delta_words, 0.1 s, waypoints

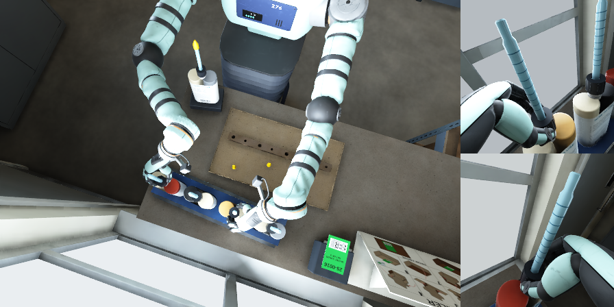R -210 812 88, 6 88 -47, -99 0 -13, 27, tips 12 20 104, 18 60 106, 3 60 105. L 11 811 -6, -39 88 26, 55 0 83, 28, tips 13 -19 105, 18 -59 105, 4 -59 105. Base. Camera 1061, 0 98 21, 100 0 0

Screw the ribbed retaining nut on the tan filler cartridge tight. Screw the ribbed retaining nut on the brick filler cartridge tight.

R left 2 down 3 tipaway 1 ccw 35 open 7t500498500i500503500m500505500 L right 2 down 1 away 2 tipaway 1 ccw 30 tipleft 4 open 7t500503500i500497500m500497500 B500500500
